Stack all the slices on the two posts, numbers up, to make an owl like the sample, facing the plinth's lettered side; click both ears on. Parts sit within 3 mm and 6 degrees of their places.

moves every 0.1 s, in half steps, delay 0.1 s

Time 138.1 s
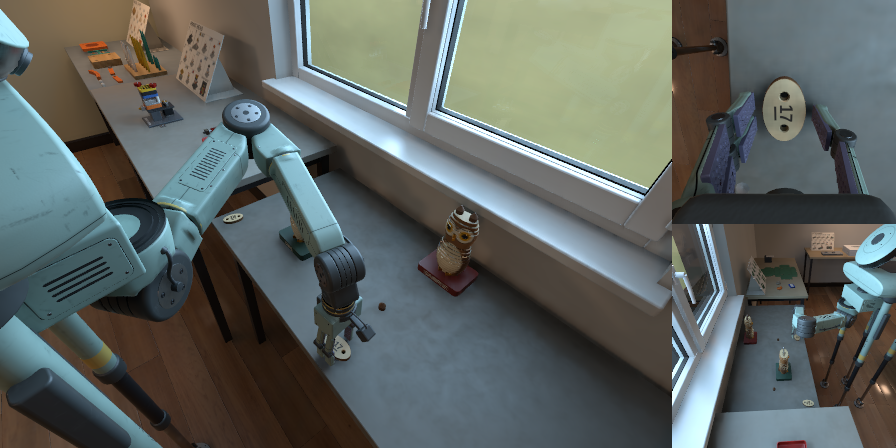C541 R501670345500600500570500571057e452580416

R500500500
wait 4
R500500500500500500490
hold
hold
hold
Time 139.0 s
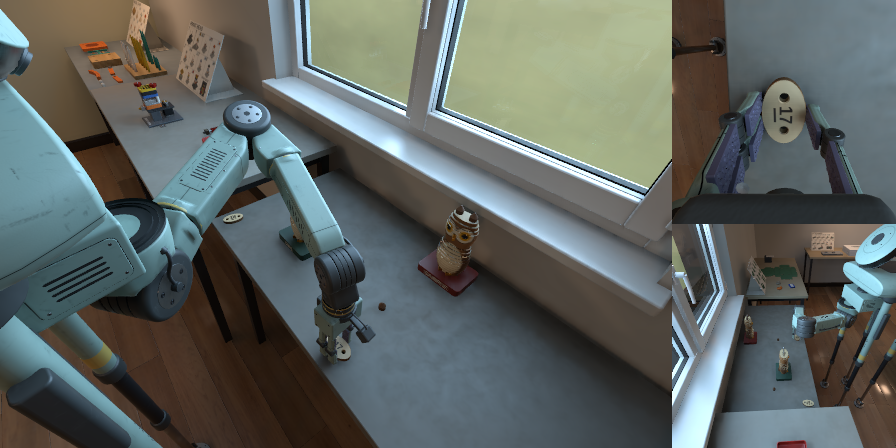C541 R501671345500600500570500571043e452581416

hold
hold
hold
R501470506
R504436514
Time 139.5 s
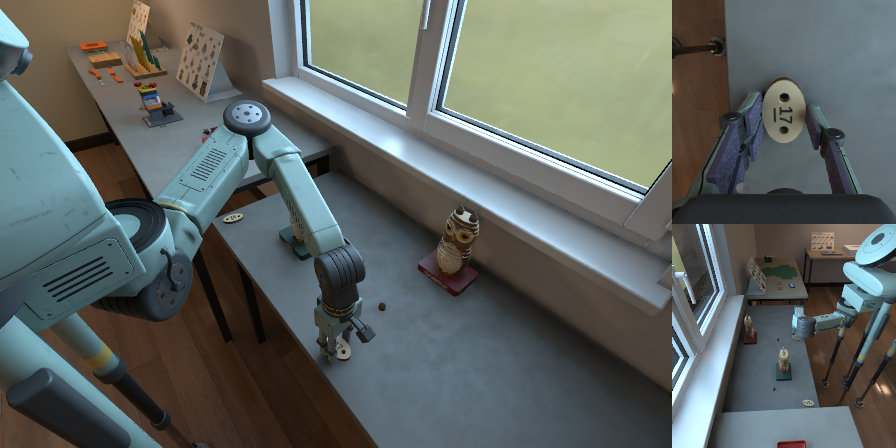C541 R501670345500600500570500571043e452581416

R512412540500502500500
R518404568e425470507
R518404593499504502500
R512416604
R504422613502504501500
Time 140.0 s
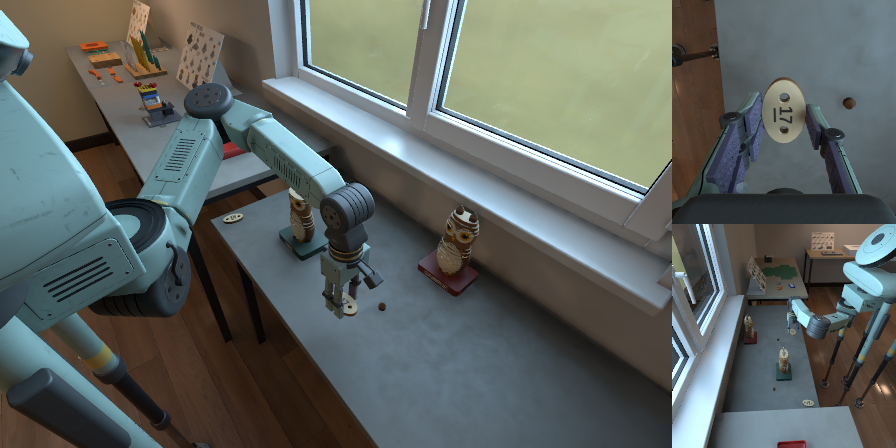C541 R505646362500600499572501569043e436573417

R496428617503506500500
R486430620503506500500
R476432619502506501500
R465436615
R456438613502504501500
